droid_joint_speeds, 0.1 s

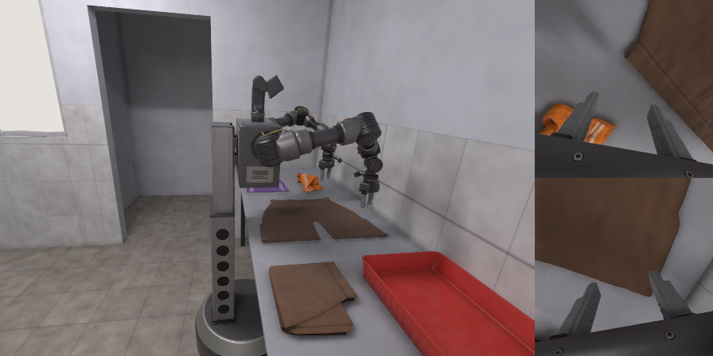R joints 108 6 -130 80 -55 24 -139, 596 -126 147, 0 0 -100, 83 55 0, 61. L joints 109 34 -126 98 -63 12 95, 544 303 149, 0 0 -100, -84 -55 0, 61. Torso joints 756. Base. Camera -98 -1209 638, 16 94 -30, 99 -16 4

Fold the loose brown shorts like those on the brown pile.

[-0.34, 0.02, 0.18, -0.59, -0.27, -0.03, 0.03, 0.49, -0.27, -0.10, 0.10, -0.16, 0.01, -0.13, -0.55, 0.49, 0.001, 0.000, 0.000, 0.00]
